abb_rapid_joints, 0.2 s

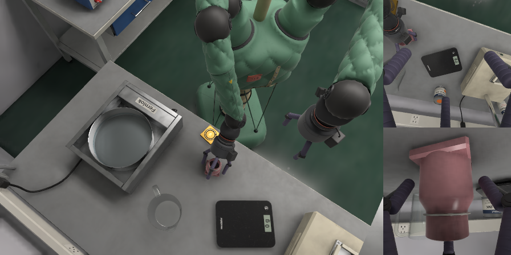R joints 12 4 84 68 -129 42 110, 538 -307 849, 56 -42 -71, 24 90 -35, 93. L joints -32 42 5 67 -17 78 38, 556 -83 1189, 0 0 -100, 0 100 0, 102. Torso joints 279. Camera 738 -428 1902, -35 7 -93, 18 98 1
T_ROB_R: MoveAbsJ [11.7,4.4,83.9,68.2,-129.4,41.7,110.5], vmax, fine, tool0;
T_ROB_R: g_MoveTo 92.9;
T_ROB_L: MoveAbsJ [-32.4,41.5,4.6,67.2,-17.3,78.3,37.6], vmax, fine, tool0;
T_ROB_L: g_MoveTo 102.0;
Set_torso [278.9];

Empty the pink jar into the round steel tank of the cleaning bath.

T_ROB_R: MoveAbsJ [11.7,4.5,83.8,68.2,-129.3,41.6,110.4], vmax, fine, tool0;
T_ROB_R: g_MoveTo 59.7;
